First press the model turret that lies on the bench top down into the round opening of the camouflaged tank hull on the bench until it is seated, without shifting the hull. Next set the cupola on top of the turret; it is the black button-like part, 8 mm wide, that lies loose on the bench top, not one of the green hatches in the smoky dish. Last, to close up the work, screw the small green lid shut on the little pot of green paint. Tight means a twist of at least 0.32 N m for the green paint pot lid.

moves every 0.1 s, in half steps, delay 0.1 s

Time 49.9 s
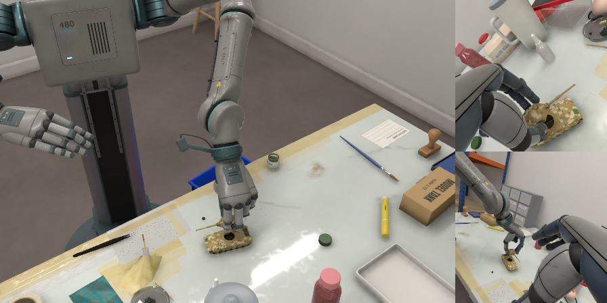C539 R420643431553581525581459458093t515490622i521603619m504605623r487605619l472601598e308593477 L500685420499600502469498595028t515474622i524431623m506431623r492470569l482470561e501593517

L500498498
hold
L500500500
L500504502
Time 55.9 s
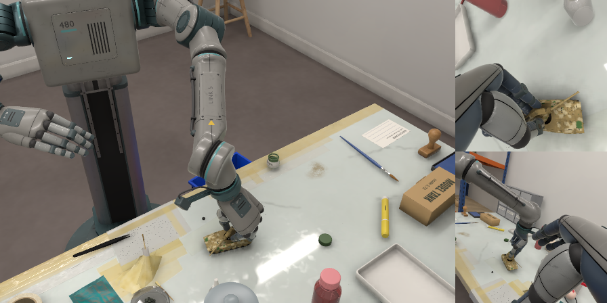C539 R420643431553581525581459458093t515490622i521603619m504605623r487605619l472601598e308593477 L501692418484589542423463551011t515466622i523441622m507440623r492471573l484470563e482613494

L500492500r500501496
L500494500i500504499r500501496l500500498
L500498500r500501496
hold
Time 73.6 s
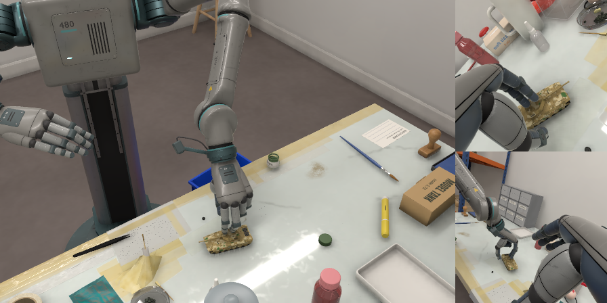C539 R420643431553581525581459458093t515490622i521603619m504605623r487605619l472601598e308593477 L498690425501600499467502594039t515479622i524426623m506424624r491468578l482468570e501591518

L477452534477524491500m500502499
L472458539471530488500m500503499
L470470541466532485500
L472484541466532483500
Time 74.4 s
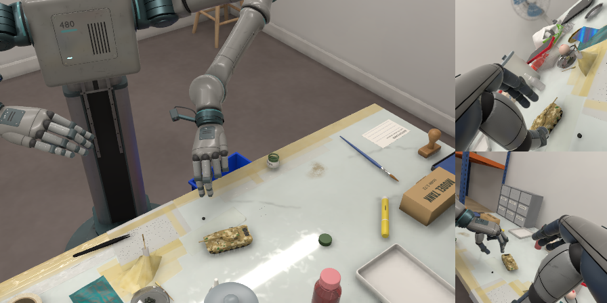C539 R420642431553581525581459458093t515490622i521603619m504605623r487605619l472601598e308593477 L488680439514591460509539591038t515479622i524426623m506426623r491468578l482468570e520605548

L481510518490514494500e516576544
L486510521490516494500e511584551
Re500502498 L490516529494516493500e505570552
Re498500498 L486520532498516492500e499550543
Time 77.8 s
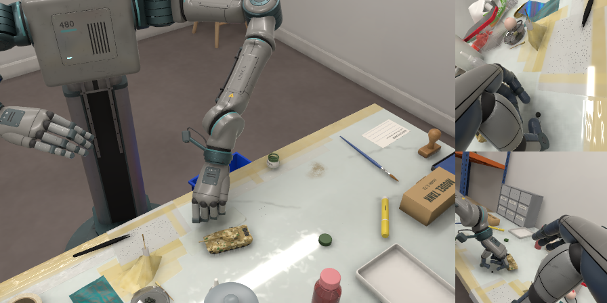C539 R420643431553581525581459458093t515490622i521603619m504605623r487605619l472601598e308594477 L486702437500600500526500597009t517473604i518434605m506464586r491469578l482468570e519619535

Lt500498499i500503498m500501498r500500497l501500499
Lt500498500i500501500m500500501r500500499l500500501
Lt500499500i500503499m500501499r500500499l501500500
L500502502t500501500i500500501m500500501r500500501l500500501
L499512504t500499500i500499500
L499520506t500499500
L499516506
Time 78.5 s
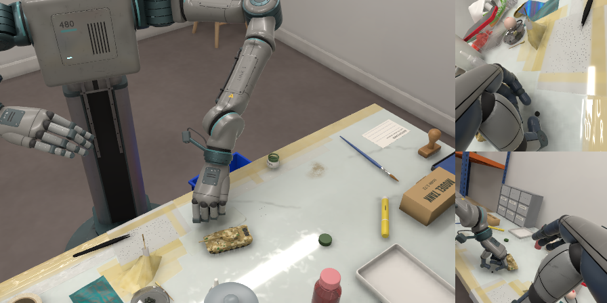C539 R420643431553581525581459458093t515490622i521603619m504605623r487605619l472601598e308594477 L485703437500600500525500597005t517470604i518436605m506464586r492469578l482468570e520619535

L500508502
L500504500
L500502500
hold
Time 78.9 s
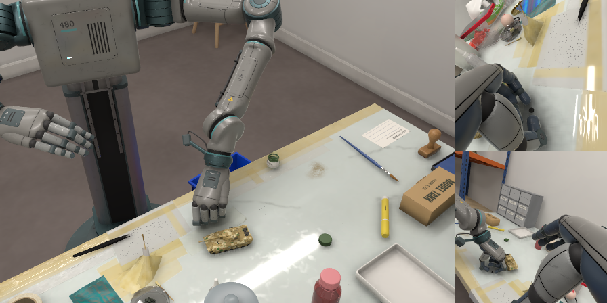C539 R420643431553581525581459458093t515490622i521603619m504605623r487605619l472601598e308594477 L485705438500600500525500597004t517469604i518435605m506464586r492469578l482468570e519620535

hold
L500502500
L500504500
L500506500
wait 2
Li499499501
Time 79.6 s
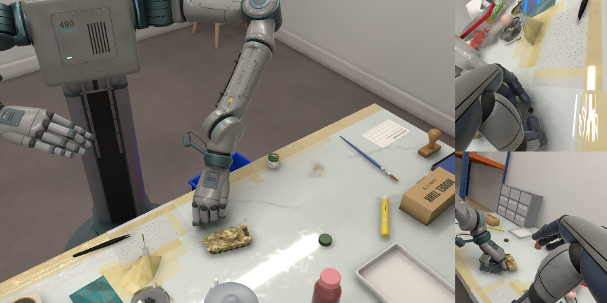C539 R420643431553581525581459458093t515490622i521603619m504605623r487605619l472601598e308593477 L485706438500600500525500597004t517469604i518436604m506464586r492469578l482468570e519620535

Li499499502
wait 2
L502504500
L503504495
L503502493
Li499498502
L502504498i499497502
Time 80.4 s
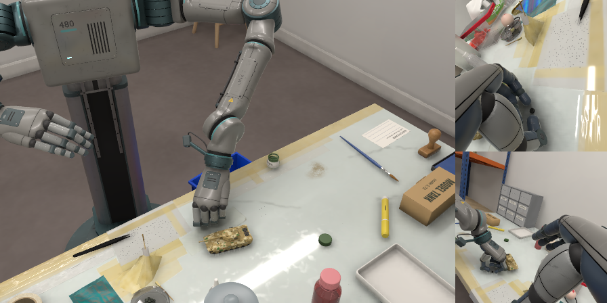C539 R420643431553581525581459458093t515490622i521603619m504605623r487605619l472601598e308594477 L486706437500600500526500597003t517469604i518437604m506464586r492469578l482468570e519620534

hold
Li499496502
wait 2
L502502500t500495500i500504500
hold
Li501505499
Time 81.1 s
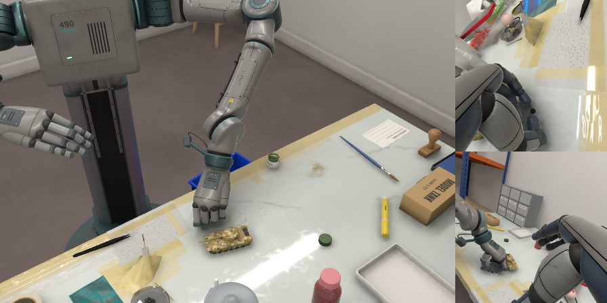C539 R420643431553581525581459458093t515490622i521603619m504605623r487605619l472601598e308594477 L486705437500600500526500597001t517467604i518438605m506464586r492469578l482468570e519620534

Lt500497500i501505499
Li501505499
Lt500502500i500505499
Li500502499
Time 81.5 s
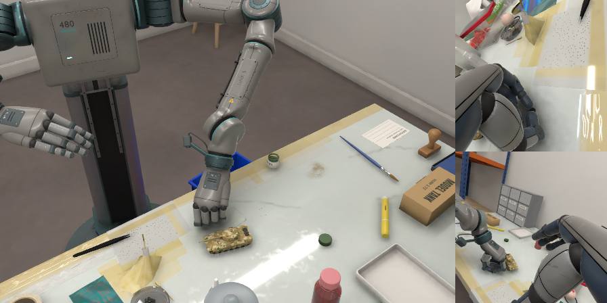C539 R420643431553581525581459458093t515490622i521603619m504605623r487605619l472601598e308594477 L486706437500600500526500597000t517463604i519444604m506464586r492469578l482468570e519620534

Lt500499499i500502498m500500499r500500498l501500499
L500502500t501495499i501503498m500502496r500501496l501501497
Ll502501496
L500502500i501503499m500502496r500501496l502501496
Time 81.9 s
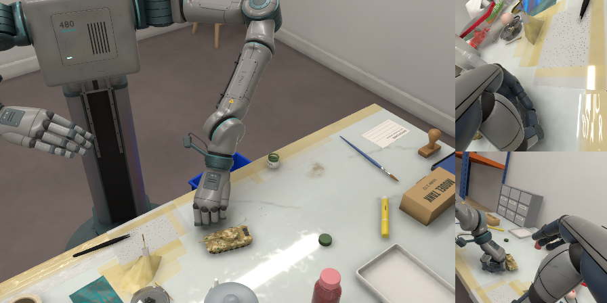C539 R420643431553581525581459458093t515490622i521603619m504605623r487605619l472601598e308594477 L486706437500600500526500597000t517463603i520446602m506465584r492469576l482469568e519620534

Lt500496499m500502496r500501496l502500496
Lm500502496r500501496l501501496
Li500504498m500501496r500501496
Lt500497498m500501496r500501496l500500497
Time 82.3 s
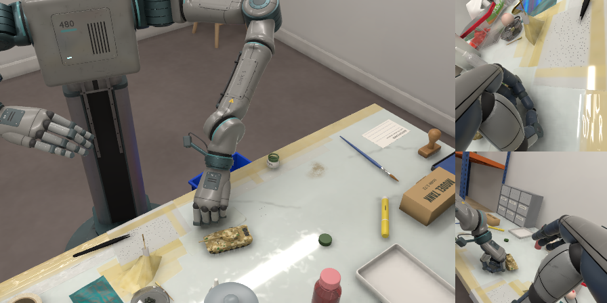C539 R420643431553581525581459458093t515490622i521603619m504605623r487605619l472601598e308594477 L486706437500600500525500597000t518462604i520446602m506467579r492471572l484470563e519620534

hold
Lm500500497r500501496
L500500500m500500497r500500496l500499498
L500498500
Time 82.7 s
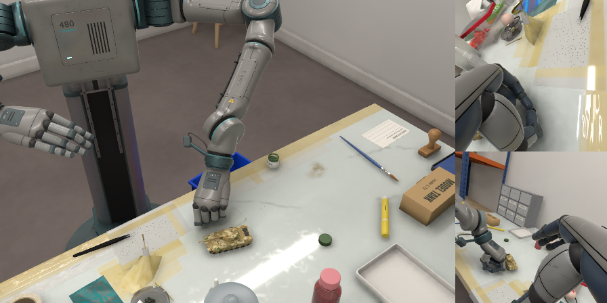C539 R420643431553581525581459458093t515490622i521603619m504605623r487605619l472601598e308594477 L486706437500600500526500597000t517462604i520446602m506468576r492472569l483470560e519620534

L500492500m500500497
L500486500
L503472495496502499500r500500497
L508452490489502496500
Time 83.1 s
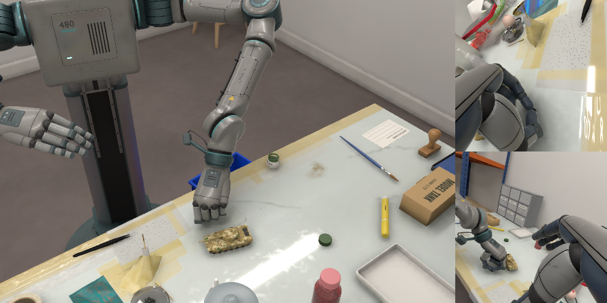C539 R420643431553581525581459458093t515490622i521603619m504605623r487605619l472601598e308594477 L486702437500600499526501597000t518462604i520447602m507468572r492471567l483469558e519619535

L518432480482504494500
L530418469476506491500
L542434456482508494500
L554474439502510498500e488504464
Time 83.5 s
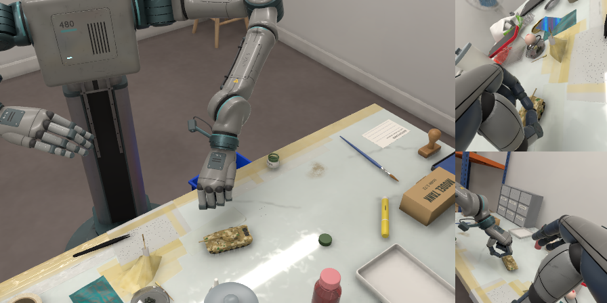C539 R420642431553581525581459458093t515490622i521603619m504605623r487605619l472601598e308594477 L491688431505599485530513595000t518462604i520447602m507468572r492471566l483469558e521616539

L553502435517510502500e480522435
L540516448524508507500
L520512471520504508500
L506504490
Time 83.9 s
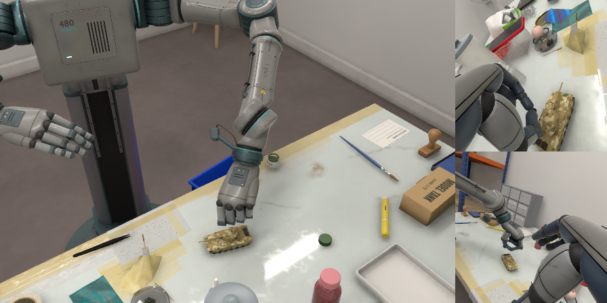C539 R420643431553581525581459458093t515490622i521603619m504605623r487605619l472601598e308593477 L501688420501600498536502593000t518462604i520447602m507468572r492471566l483469558e517619528

hold
L500500502500500500500
hold
hold
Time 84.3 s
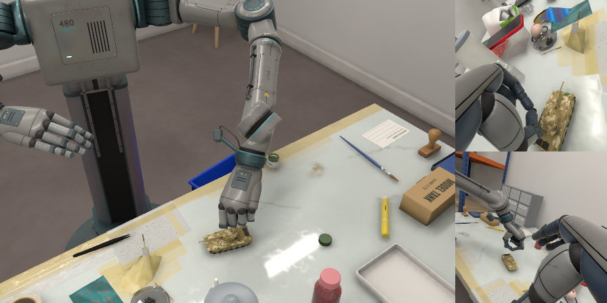C539 R420643431553581525581459458093t515490622i521603619m504605623r487605619l472601598e308593477 L501688419500600500536500593000t518462604i520447602m507468572r492471566l483469558e515620525

L498508500
L496518501
L496528501
L497534503
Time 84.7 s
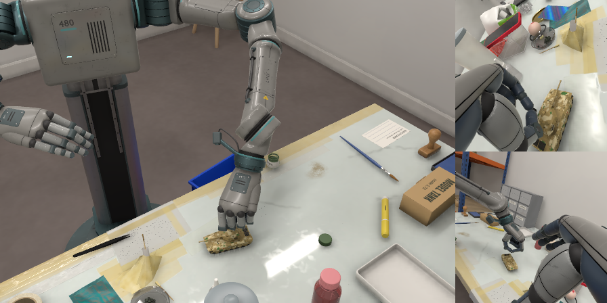C539 R420643431553581525581459458093t515490622i521603619m504605623r487605619l472601598e308593477 L501691419500600500536500593000t518462604i520447602m507468572r492471566l483469558e515620524

L497530503
L496522501
L498510500
hold
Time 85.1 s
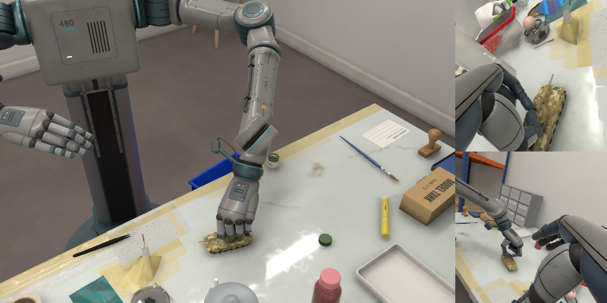C539 R420643431553581525581459458093t515490622i521603619m504605623r487605619l472601598e308593477 L500697420500600500536500593000t518462604i520447602m507468572r492471566l483469558e515622524

hold
L500502500
L498502502
L498504502
L500504500
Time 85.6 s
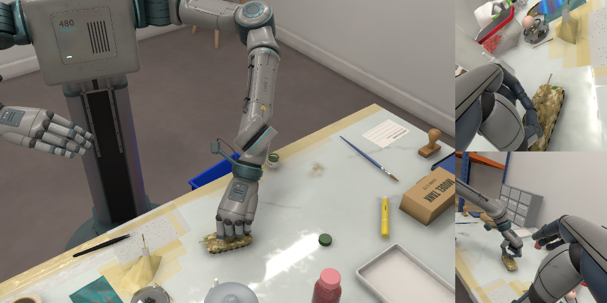C539 R420643431553581525581459458093t515490622i521603619m504605623r487605619l472601598e308593477 L500697420500600500536500593000t518462604i520447602m507468572r492471566l483469558e515623524

L500506500
L500504500
L500506500
L500500500
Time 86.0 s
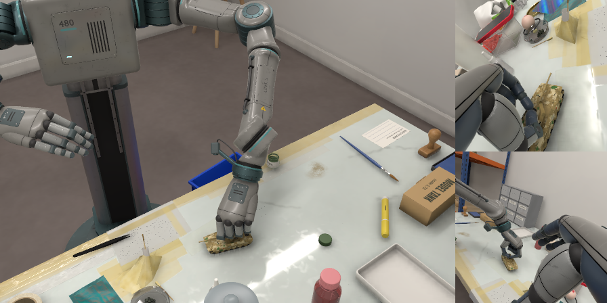C539 R420643431553581525581459458093t515490622i521603619m504605623r487605619l472601598e308593477 L500698420500600500536500593000t518462604i520447602m507468572r492471566l483469558e515623524

hold
hold
hold
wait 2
Lt500498499i500502499r500500499
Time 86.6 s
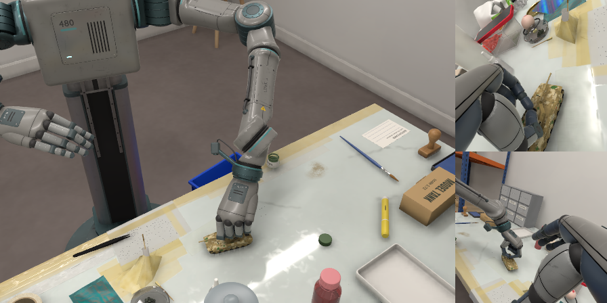C539 R420643431553581525581459458093t515490622i521603619m504605623r487605619l472601598e308593477 L500698420500600500536500593000t518462604i520447602m507468572r492471566l483469558e515623524

Lt500499500i500501500r500500499
Lt500502500i500498501r499500500
Lt500504500i499496501r499500500
Lt499507500i498490502m500499503r500500503l500500502
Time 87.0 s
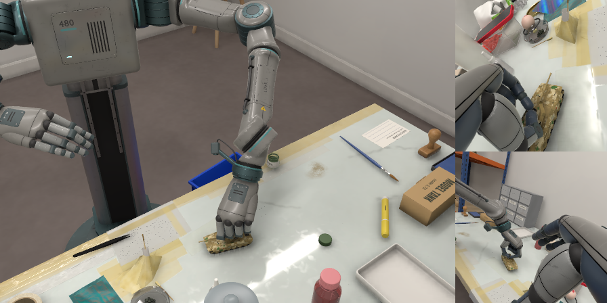C539 R420643431553581525581459458093t515490622i521603619m504605623r487605619l472601598e308593477 L500698420500600500536500593000t518462604i520447603m507468572r492471566l483469558e515623524

Lt500504500i499492501m500499507l500500506
Lm500499506r500500503l500500509
Lm500500507r500500503l500499506
Lm500499506r499499503l500498504
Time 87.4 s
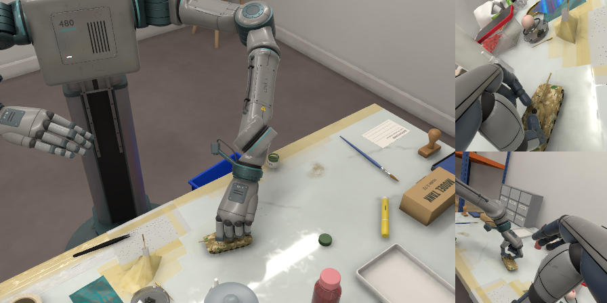C539 R420643431553581525581459458093t515490622i521603619m504605623r487605619l472601598e308593477 L500698420500600500536500593000t517467604i518438604m507467578r492471569l482469563e515623524

Lm500499505r499499503l500498504
Lr500499503l500499502
Lm500499503r500499503l500500502
L500488500m500499502r500499503
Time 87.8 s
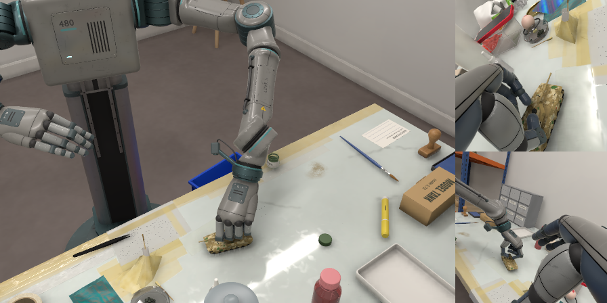C539 R420643431553581525581459458093t515490622i521603619m504605623r487605619l472601598e308593477 L500698420500600500536500593001t518467604i519437604m507466584r492470575l481468567e515623524

L502464502498496498500m500499502l501500502
L515446505489490496500m500498501r500499502l501500503
L534442513474478491500
L539452518465472491500m500499501
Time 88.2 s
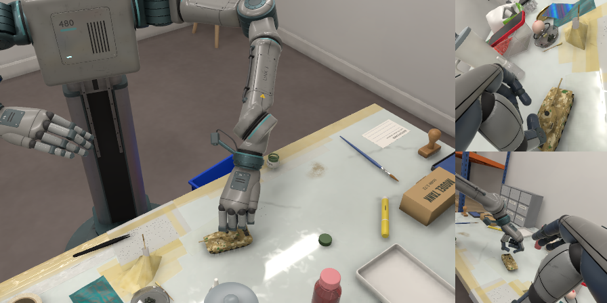C539 R420643431553581525581459458093t515490622i521603619m504605623r487605619l472601598e308593477 L502689420503600493530505595001t518467604i519437604m507464586r492469578l482468570e516619527

L532462516468476493500
L529472512472478494500
L532478514474476495500e517528551
L549482516472468496500e520554561
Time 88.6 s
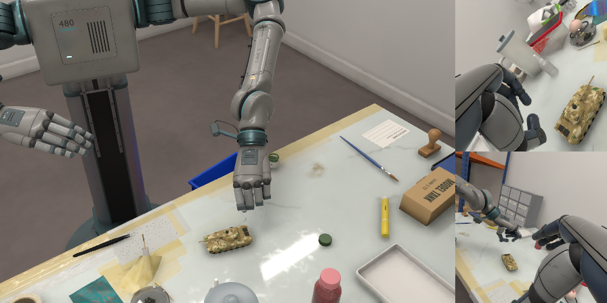C539 R420643431553581525581459458093t515490622i521603619m504605623r487605619l472601598e308593477 L511681423513594469510530595001t518467604i519437604m507464587r492468578l482468570e521615543

Re498500500 L568488520471458498500e514556556
L578492522472452502500
L585500522473450506500
L584514520477448507500
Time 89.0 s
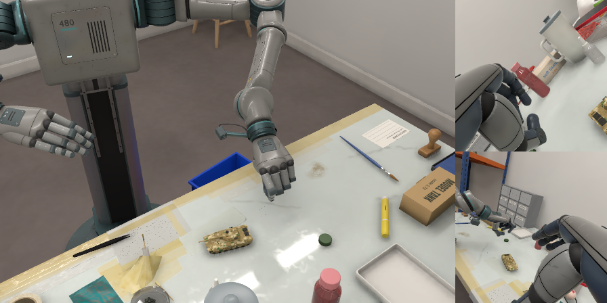C539 R420642431553581525581459459093t515490622i521603619m504605623r487605619l472601598e308593477 L525679427523588458483546587001t518467604i519437604m507464587r492468578l482468570e523623551

L584522520480448511500e498528502
L571522515484458512500e497540505
L556520512490468508500e495548507
L531514510495480505500e496532501
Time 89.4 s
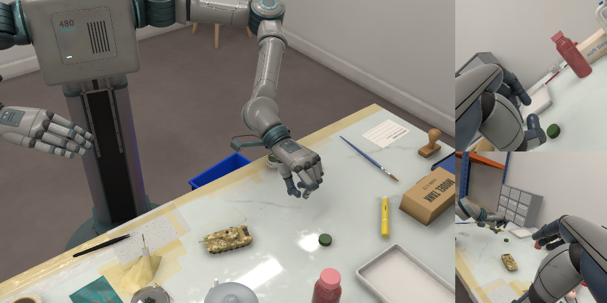C539 R420643431553581525581459458093t515490622i521603619m504605623r487605619l472601598e308593477 L541682431531584455452555569001t518467604i519437604m507464587r492468578l482468570e523630554

hold
hold
hold
hold
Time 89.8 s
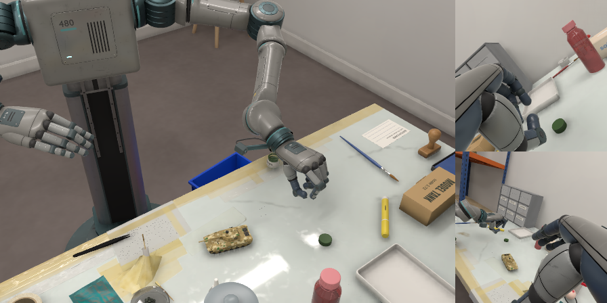C539 R420643431553581525581459458093t515490622i521603619m504605623r487605619l472601598e308593477 L544684432532583455448555565001t518467604i519437604m507464587r492468578l482468570e523634554

hold
Lt500502502i499498503m499499501
L500500500t501508508i499489511m499493512
Lt501521516i500475516m498478528
Lt500534516i503466512m498450534
Lt498534510i505471504m500445524
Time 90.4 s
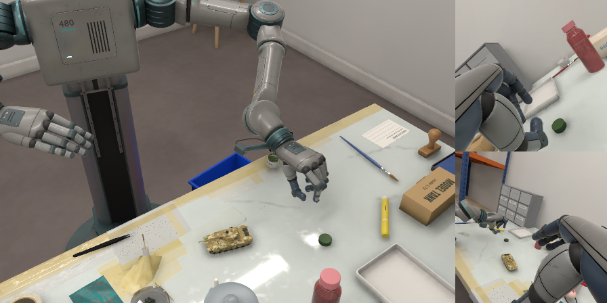C539 R420643431553581525581459458093t515490622i521603619m504605623r487605619l472601598e308593477 L544684432532583455448555565029t519480616i517420618m505452606r492468578l482468570e523634554

Lt497523503i506484499m502459510
Lt498512500i504493498m502475500
Lm501487499
Lt499500500i501500500m500496500
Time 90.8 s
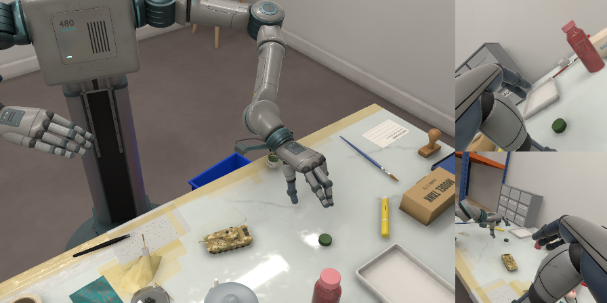C539 R420643431553581525581459458093t515490622i521603619m504605623r487605619l472601598e308593477 L544684432532583455448555565093t516508622i523398620m506402623r492468578l482468570e523634554

L505504493507500503500t499488500i500510503m500512500
L513510485517500511500m500512500
L521518473527500519500t500489500m500511500
L527522463537500527500t500490500i500511502m500511500
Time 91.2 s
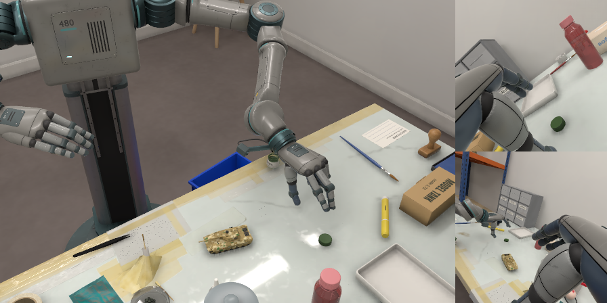C539 R420643431553581525581459458093t515490622i521603619m504605623r487605619l472601598e308593477 L546686430528589463445546569078t515500622i524405622m506407623r492468578l482468570e522634549

L528524459541500530500t500489500i500512501m500512500
L528524459541500530500t500490500i500512501m500511500
L521526467534502525500t500493500i500509500m500505500
L515526474525502519500t500495500i500503500m500503500
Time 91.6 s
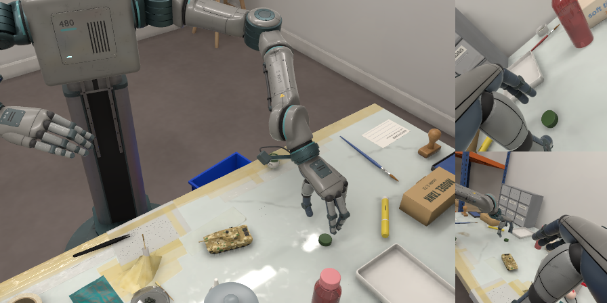C539 R420643431553581525581459458093t515490622i521603619m504605623r487605619l472601598e308593477 L551691424509599488438515577056t515489622i524417623m506419623r492468578l482468570e519632534

L510530488514500509500t500496500i500502500e473516453
L503530497t500503500i500499500m500503500e487516480
L502528502t500498499i500503500m500504499r500501496l501500498e495514495
L502520500t500501500i500499500m500501500r500500499l500499500
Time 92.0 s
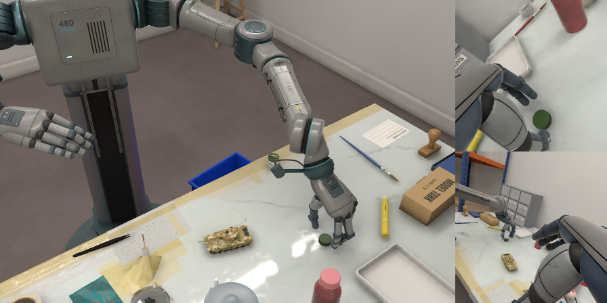C539 R420643431553581525581459458093t515490622i521603619m504605623r487605619l472601598e308593477 L552697421500600501438499579048t515485622i524421623m506422623r492468578l482468570e513634523

L500516502t500494499i500501500m500502499r500501498l500500499
Lt500501500m500498500r499500501l500500502
L500500500t500499500
hold
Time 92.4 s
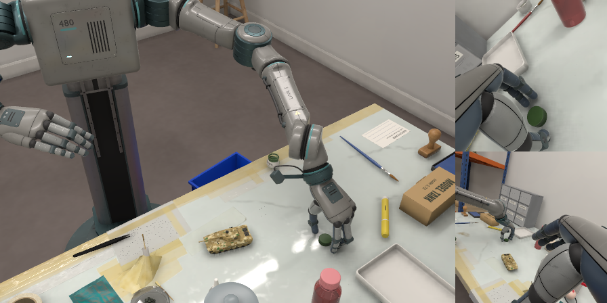C539 R420643431553581525581459458093t515490622i521603619m504605623r487605619l472601598e308593477 L552700421500600500438500579045t515483622i524421623m506424622r492469577l482468569e513636523

hold
L500502500
L500506500
L500506500
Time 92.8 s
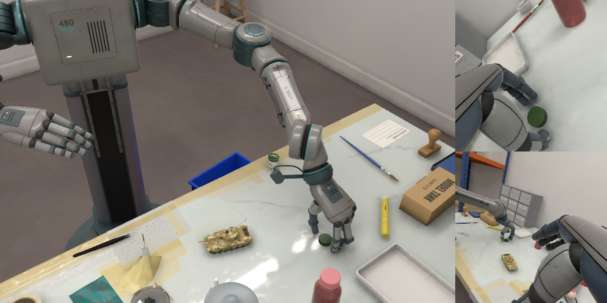C539 R420643431553581525581459458093t515490622i521603619m504605623r487605619l472601598e308593477 L552701421500600500438500579046t515483622i524422623m506422623r491469578l482468571e513636523

L500506500
hold
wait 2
L500500500t500496500i500505500m500504500
hold
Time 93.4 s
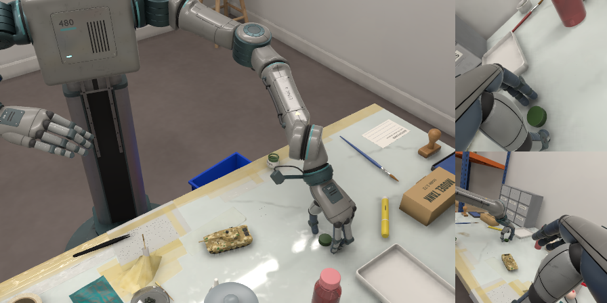C539 R420643431553581525581459458093t515490622i521603619m504605623r487605619l472601598e308593477 L552701421500600500438500579046t515483622i524422623m506422623r491469578l482468571e513636522

Lt500496500i500507500m500504500
Lt500496500i500508500m500504500
Lt500496500i500508500m500504500
Lt500496500i500508500m500504500
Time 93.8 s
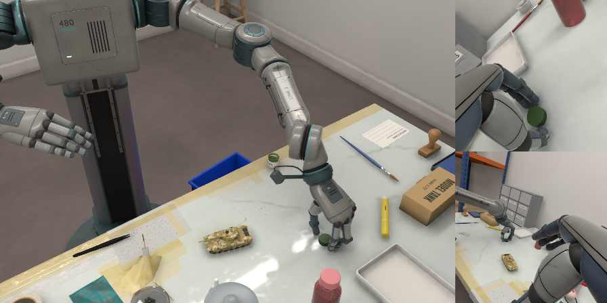C539 R420643431553581525581459458093t515490622i521603619m504605623r487605619l472601598e308593477 L552701421500600500438500579035t515479622i524431623m506428623r491469578l482468571e513636522

Lt500495500i500508499m500504500
Lt500495500i500507499m500504500
Lt500495500i500505499m500504500
Lt500499499i500499500m500504500
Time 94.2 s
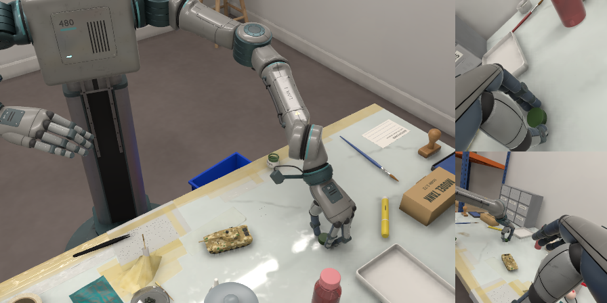C539 R420643431553581525581459458093t515490622i521603619m504605623r487605619l472601598e308593477 L552700421500600500438500579025t515476622i524439623m506433623r491469578l482468571e513636523

Lm500504500
Lm500504500
Li499499500m500505500
Lt500495500i499501500m500501500
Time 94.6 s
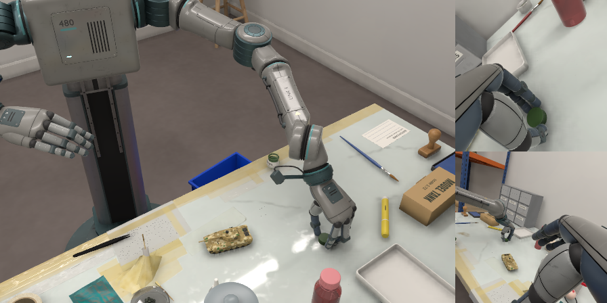C539 R420643431553581525581459458093t515490622i521603619m504605623r487605619l472601598e308593477 L552701421500600500438500579024t515476622i524437623m506436623r491469578l482468571e513636523

Lt500490498i499503499m500502498r500501497l501500498
Lt500489498m500502498r501501496l502501496
Lt500492498
Lm500504498r500501496l502500496
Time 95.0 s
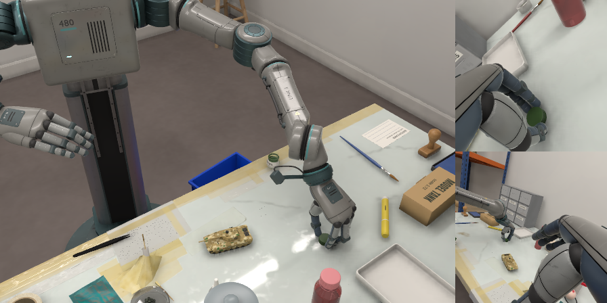C539 R420643431553581525581459458093t515490622i521603619m504605623r487605619l472601598e308593477 L552701421500600500438500579022t515474622i523437623m506436623r492469576l482469568e513636523

Li500504499m500505498r500501496l502500496
Lt501492498r500501496
Lr500501496l501501496
Lr500501496l500501496
Lt501491498r500501496
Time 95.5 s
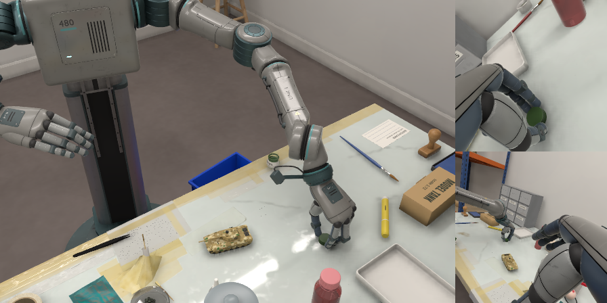C539 R420643431553581525581459458093t515490622i521603619m504605623r487605619l472601598e308593477 L552701421500600500438500579022t515474622i524438622m506436622r492471572l484469563e513636523

Lr500501496l500500498
Lr500501496l501499498
L500496500t501490497r500500496
L497476505498498498500i499504499l500499498
L496456511493496495500i499505499m500506498r500500497
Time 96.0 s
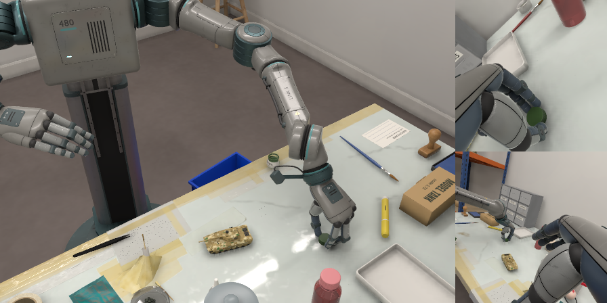C539 R420643431553581525581459458093t515490622i521603619m504605623r487605619l472601598e308593477 L552700421500600500438500579022t516474622i524437622m506436622r492472567l484469558e513636523

L490448531481490490500t501490497r500500497
L482454551472486484500r500499498
L477456562465482479500t501489497i499506499
L471458566458480476500
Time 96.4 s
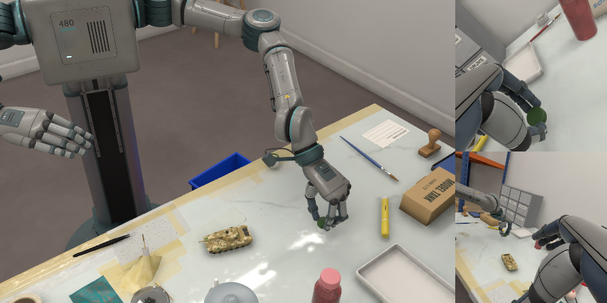C539 R420643431553581525581459458093t515490622i521603619m504605623r487605619l472601598e308593477 L551690426509599487434515573021t516474622i524437622m506436622r492472564l483469556e520631537

L468462570460478476500t500489497
L468466577463474481500
L466478587474470493500
L463492602485466505500
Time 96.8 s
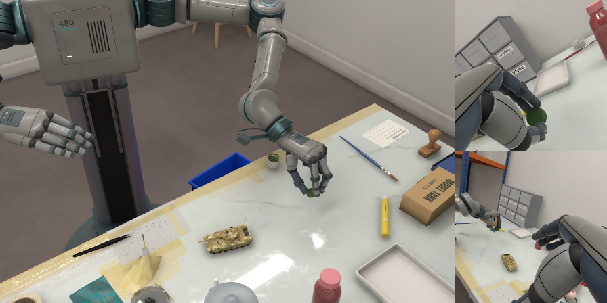C539 R420643431553581525581459458093t515490622i521603619m504605623r487605619l472601598e308593477 L545681441530588462428547552021t516474622i524438623m506436622r492471564l483469556e523630557

L464500606495466513500
L463502604502466518500
L471504590513468524500
L477506575525470531500
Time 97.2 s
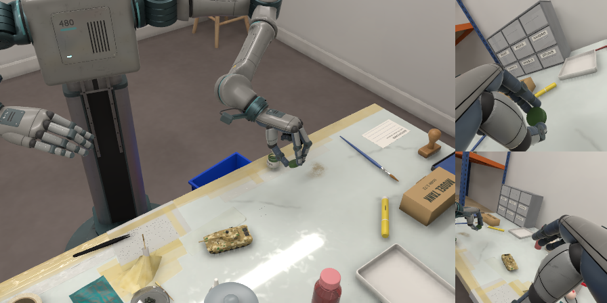C539 R420643431553581525581459458093t515490622i521603619m504605623r487605619l472601598e308593477 L536679464532587463415544528021t515473622i524438623m506436622r492471564l483469556e523627571

L479508564532474536500
L481510562535478539500
L485508554532480536500
L489504541527484529500
